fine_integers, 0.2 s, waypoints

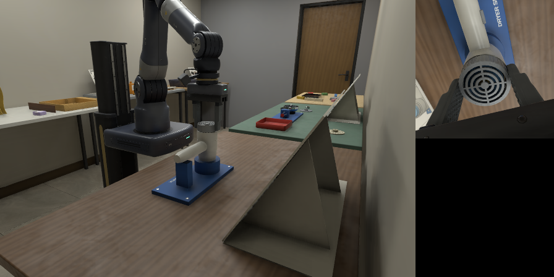R 412 -153 1007, 0 0 -100, -100 -1 0, 58. Base. Camera 783 -797 1183, -48 83 -28, 87 50 0
41235,-15335,100687,22283,-22117,27,5823,0,0,0

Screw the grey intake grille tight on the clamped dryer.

41142,-15261,100738,16075,-27058,2,4948,4,78,6
